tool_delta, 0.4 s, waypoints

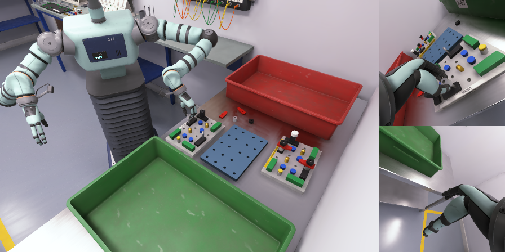R -568 590 630, 0 100 0, 33 0 -94, 81, tips 13 -10 103, 18 89 104, 3 90 105. L -22 705 858, 1 100 0, -83 0 56, 12, tips 12 -27 104, 20 -52 105, 6 -51 105. Base. Camera 783, -2 67 74, 100 3 0

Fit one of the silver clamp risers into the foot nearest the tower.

R501500500500499500500t500500500 L500500510500500499488t503487496i499507498m500506498 B500499500
